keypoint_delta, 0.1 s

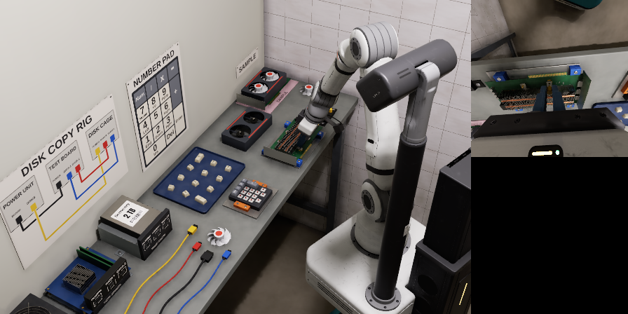R 162 1275 1534, -27 95 16, -51 0 -86, 10. Base. Camera 1328, -3 66 75, 100 4 0

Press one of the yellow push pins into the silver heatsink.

R500506500495500491505500509
